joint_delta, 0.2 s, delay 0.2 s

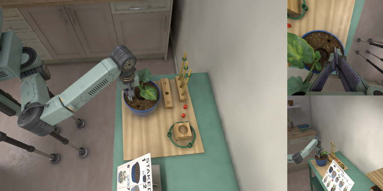R joints 79 107 -73 96 -70 105 113, 654 -229 179, -1 0 -100, -100 1 1, 0. Torso joints 588. Base. Camera 637 -648 881, 9 49 -87, 97 -25 -4

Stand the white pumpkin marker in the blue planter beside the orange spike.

R501500500502499499500512 B500500500
